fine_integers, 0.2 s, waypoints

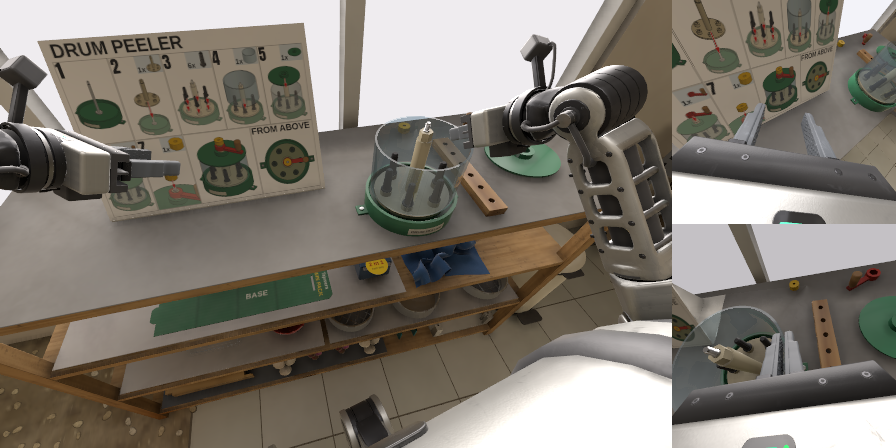R 440 -402 142, 79 -5 -61, -5 -100 1, 5. L 533 83 156, 52 -63 -57, -77 -64 0, 52. Base. Head -23 49. Camera 112 -30 415, 60 -25 -76, -39 -92 0
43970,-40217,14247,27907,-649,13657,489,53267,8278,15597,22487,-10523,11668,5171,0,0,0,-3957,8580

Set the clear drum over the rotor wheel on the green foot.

43937,-40312,13255,27987,-668,13559,11,53256,8283,15606,22485,-10523,11670,5171,-1,-5,-1,-3957,8580
